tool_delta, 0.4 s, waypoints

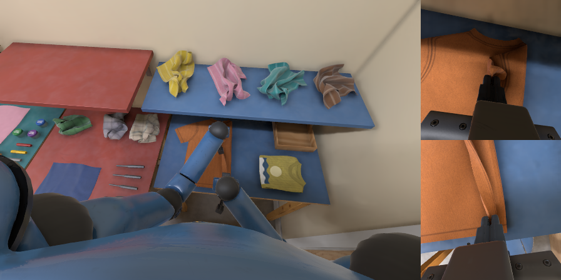R 61 768 243, 4 93 37, 100 0 -10, 5. L 44 761 509, 5 84 55, 99 0 -10, 3. Base. Camera 1601, 0 86 52, 100 0 0

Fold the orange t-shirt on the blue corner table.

R499499504500500500509 L496497506500500500515 B500500500
